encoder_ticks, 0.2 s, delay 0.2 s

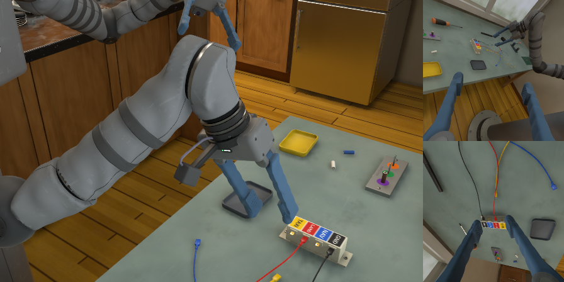R joints 48 -5 -23 84 62 -131 3, 670 -28 131, 39 16 -91, -89 31 -33, 50. L joints -2 55 31 110 -98 103 -54, 438 371 258, 38 -81 -44, -72 -56 40, 124. Camera 748 -556 571, -27 81 -52, 95 31 0
2590,1997,1786,3005,2755,555,2087,50,2020,2670,2397,3305,935,3225,1432,124

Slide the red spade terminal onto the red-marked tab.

2582,1994,1789,3034,2766,514,2117,92,2020,2670,2396,3306,935,3224,1433,124
